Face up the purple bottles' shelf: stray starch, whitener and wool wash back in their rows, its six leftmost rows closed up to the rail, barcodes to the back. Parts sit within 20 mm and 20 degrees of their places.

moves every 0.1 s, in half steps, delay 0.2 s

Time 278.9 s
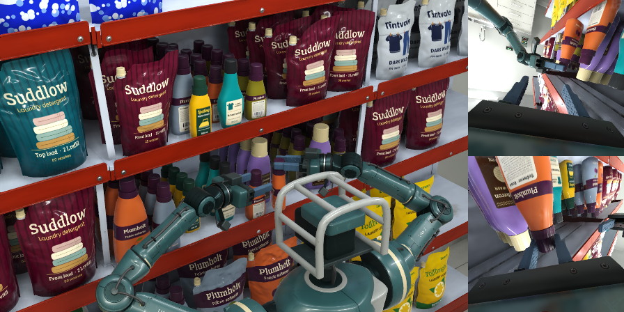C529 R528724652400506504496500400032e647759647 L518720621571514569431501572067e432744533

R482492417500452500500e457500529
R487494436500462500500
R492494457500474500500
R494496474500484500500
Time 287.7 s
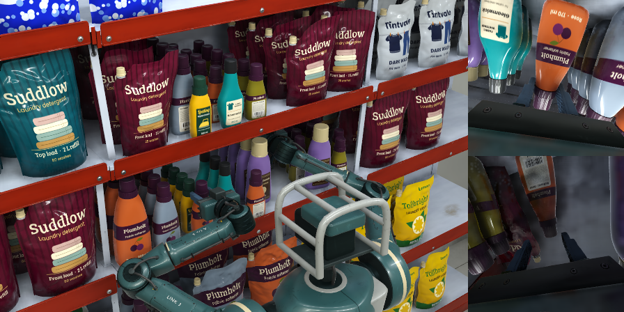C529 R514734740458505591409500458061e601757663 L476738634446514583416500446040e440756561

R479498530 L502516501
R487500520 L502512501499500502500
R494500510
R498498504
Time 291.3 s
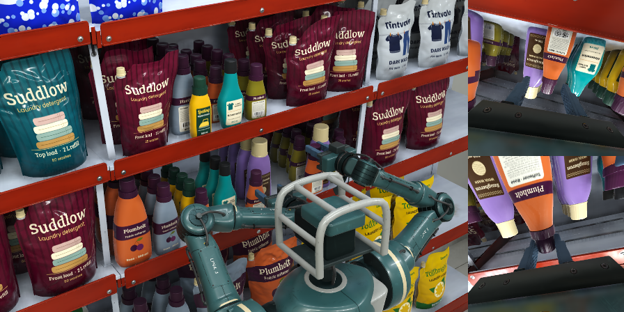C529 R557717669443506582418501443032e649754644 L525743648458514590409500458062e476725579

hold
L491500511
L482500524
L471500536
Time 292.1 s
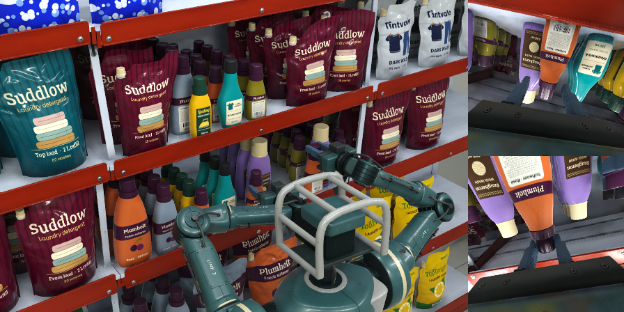C529 R557717670443506582418501443032e649754644 L519743657459514590409500458062e471729579

L491500513
L496500507
hold
hold
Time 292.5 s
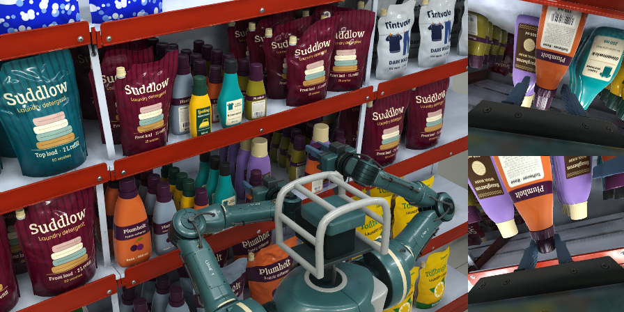C529 R557717669443506582418501443032e649754644 L516743661459514590409500459062e470729579

L501500498500500500460
L500500500500500500460
L500500500500500500460
L500500500500500500460
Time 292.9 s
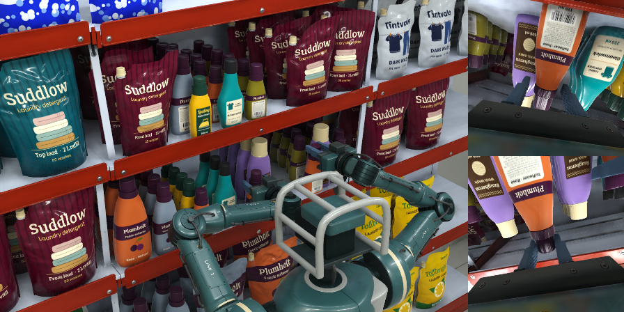C529 R557717670443506582418501443032e649754644 L516743661459514590409500459053e470729579

L501500498500500500460
hold
hold
hold
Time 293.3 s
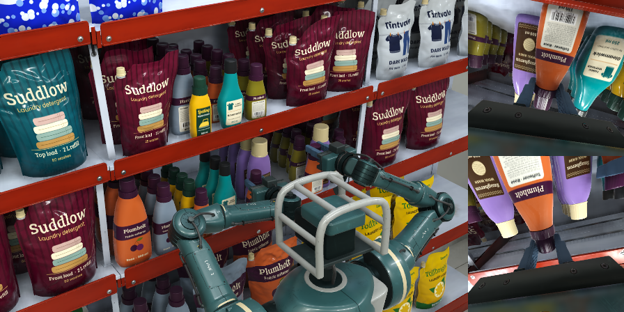C529 R557717670443506582418501443032e649754644 L516743661459514590409500459039e470729579

L500486500
R498498499 L501472498
L506464490
R497498496 L512468479
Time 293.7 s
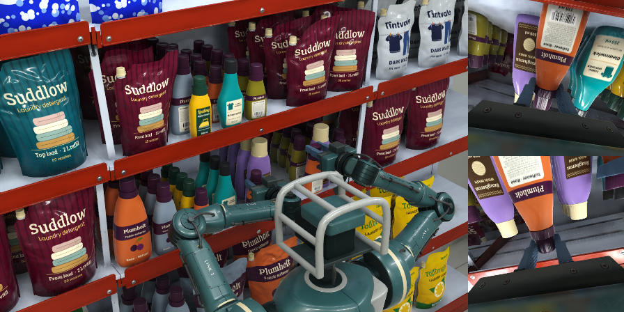C529 R557717670443506582418501443032e649754644 L516741662459514590409500459039e470728578

R487502495501500503500 L509478471
R470506492 L498490462500498500500
R441514488 L471492445500496500500e472486468
R413518479500502500500 L446490429500494500500e449486451
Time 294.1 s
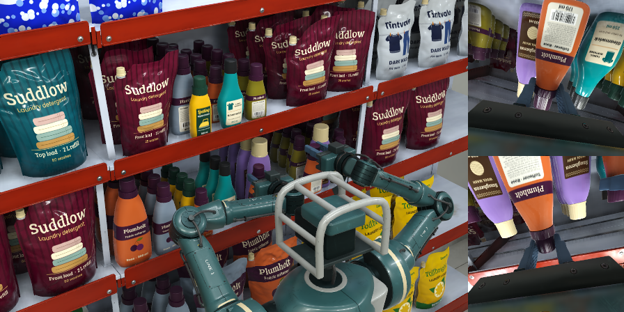C529 R555717669443505582418500443032e646752646 L518736657459514590409500459039e470726576

R394522473 L424490419501494498500e432494437
R387524472500502500500 L411490417501494498500e424502426
R387526472500502500500 L407488416500492500500e423508416
R392524472500502500500e378464517 L405488415500492500500e427514409
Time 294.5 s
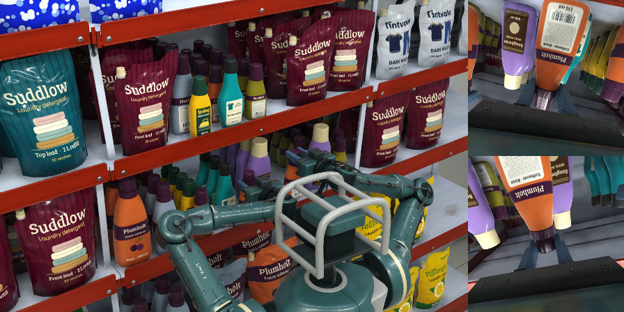C529 R536721664444505583417500444032e625744655 L505734642456514589411500455039e457724563

R408520476500502500500e398472507 L405488415500492500500e429522401
R428514481 L405488415500492500500e434528392
R452512487 L407488416500492500500e442536386
R470506492 L407488416500492500500e449544378
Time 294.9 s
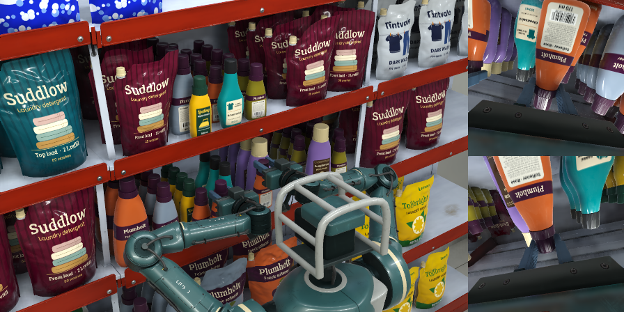C529 R515726659446505584416500446032e602738657 L485731624451514586413500451039e441728542

R486502497 L409490417500494500500e461554376
R496500498 L411490421502494501500e475558376
L423490432502494501500
L440492446500494500500
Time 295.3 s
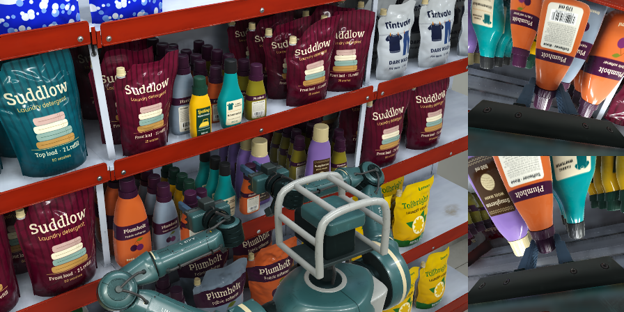C529 R509728658445505584416500445032e598737657 L465729606447514584416500446039e433740516

L460494464
L476496478
L488498489
hold
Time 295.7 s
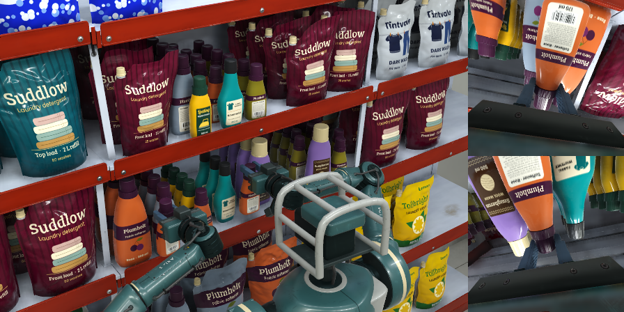C529 R509728658445505584416500445032e598737657 L453728596444514582417500444039e432747503

hold
hold
R503508499502502501500
R503520499
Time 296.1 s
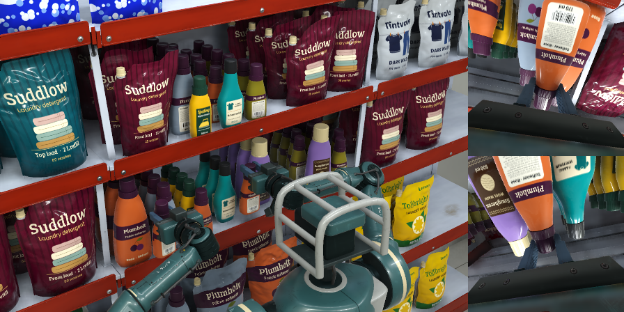C529 R509728658445505584416500445032e598737657 L452728595444514582417500444039e432748502

R500528500
R499528502
R500522500
R503514499
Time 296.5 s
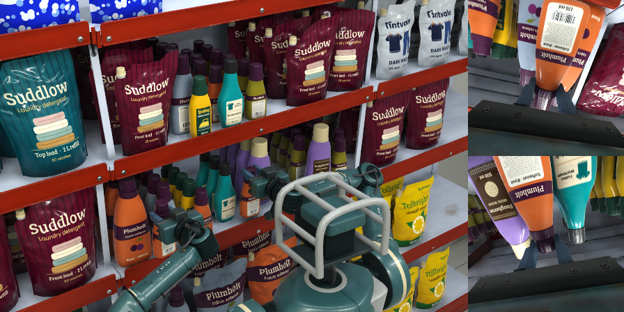C529 R509732658446504584416500446032e597740658 L452728595444514582417500444039e432748502

R502506501
R500502500498500499530
hold
hold
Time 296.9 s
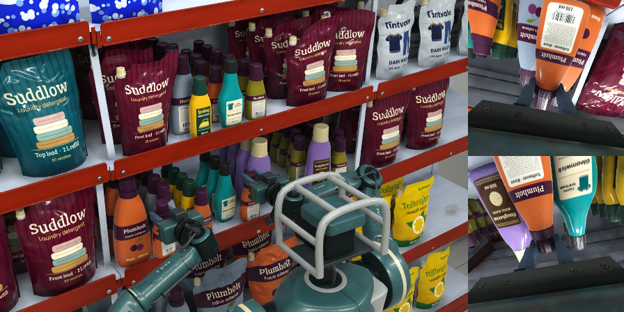C529 R509735658446504584416500446032e597741659 L452728595444514582417500444039e432748502

hold
hold
hold
hold
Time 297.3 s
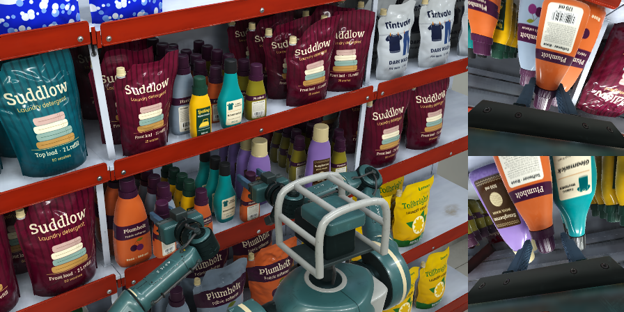C529 R509735658446505584416500446062e597741659 L452728595444514582417500444039e432748502

hold
R504498497500494500500 L510496503501506498500
R507494492500484500500 L522496510503514499500
R513486484500470500500 L543494521502526501500
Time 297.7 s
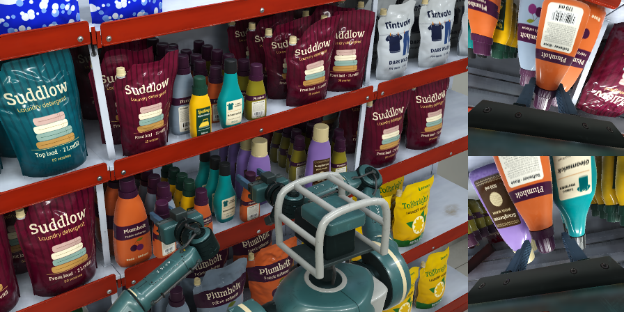C529 R509735658446505584416500446062e598741659 L453728596445514582417500444039e432748502

R518480476500456500500e597524499 L565494531500538500500
R524476470500444500500e622534490 L587492541500552500500
R527474464500438500500 L602492547502562501500
R528474463501434498500 L607490550502566501500
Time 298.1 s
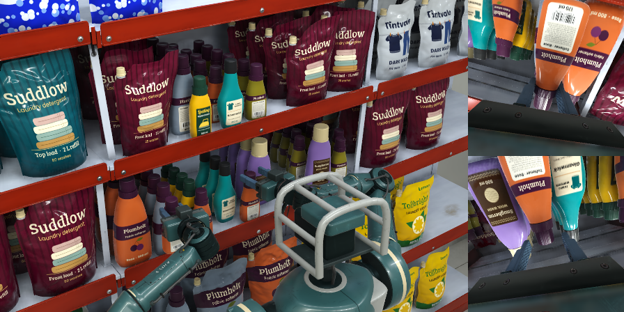C529 R512732654426505568432500426062e617746658 L463727601464514592407501464039e432748503

R528474463501434498506 L605492549502566501500e494500531
R526474466502440501500 L598492543502562501500e495498538
R525474468501446503500 L589492538502556501500e494498547
R523474471499450502500e523532492 L584492538500554500500e494498561
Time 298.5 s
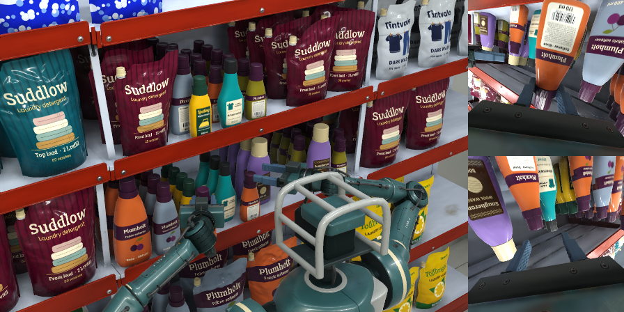C529 R518726646404506527473500404067e638754652 L486725611510514598401500510039e431748510

R524476472500450500500e495542509 L584494538500554500500e497500571
R523478471500448500500e476546519 L584494538502554501500e499504584
R525476468500444500500e463540525 L584494538502552501500e503512598
R527476464500442500500 L581494536502550501500e511522609
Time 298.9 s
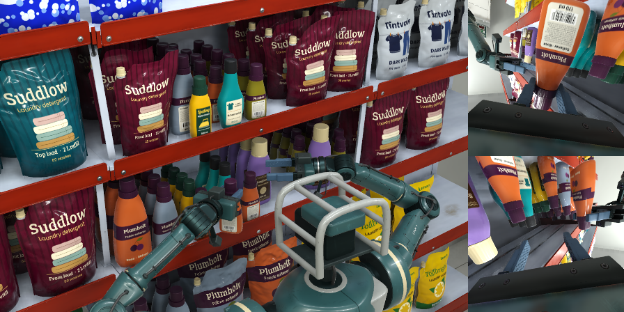C529 R523721640401505491510500400068e639762652 L504724619548514586413501549039e430748525

R525478468500448500500 L570496530500544500500e516528603
R521482475500458500500 L556496522501536498500e519528586
R515488481500470500500 L538496514503524499500e515522559
R509494487500482500500 L523500508502514501500e512512536
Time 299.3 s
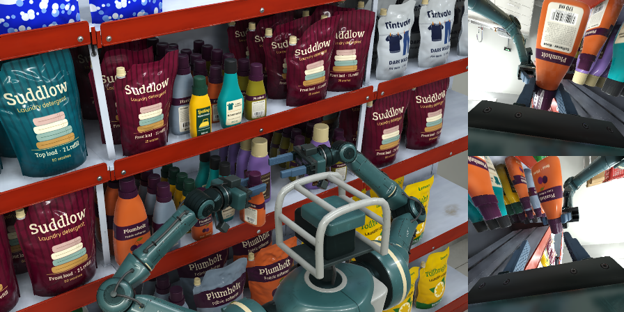C529 R529716634411505454546500411068e629767657 L521723626575514565435501576039e433753546

R504498493500490500500 L510500503500508500500e508502518
L503498502e502502505
hold
hold
